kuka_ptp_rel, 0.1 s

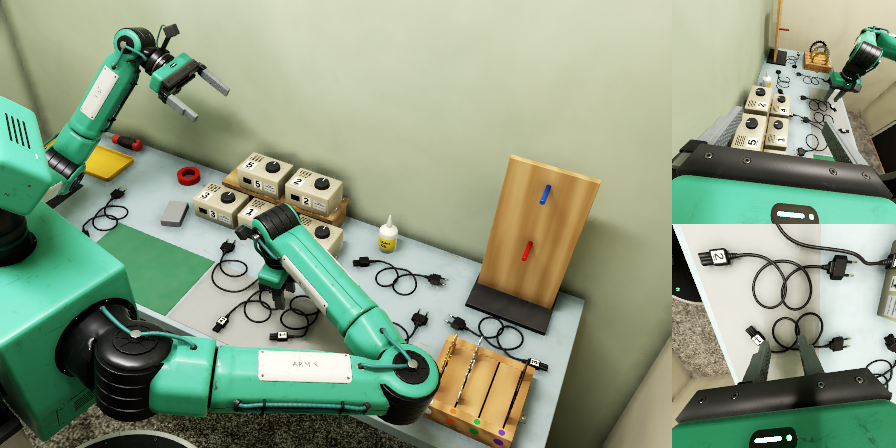R joints 76 48 -76 128 -100 97 -29, 457 -175 83, 8 2 -100, 95 29 8, 38. L joints 56 36 -15 101 -81 89 -27, 608 194 328, 21 -86 -46, -98 -22 -2, 110. Torso joints 568. Base. Camera -150 -793 1069, 58 46 -67, 64 -77 2

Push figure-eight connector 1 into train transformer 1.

R: PTP_REL {A1 -0.96, A2 1.50, A3 -0.76, A4 0.83, A5 -0.24, A6 -0.56, A7 -6.49}
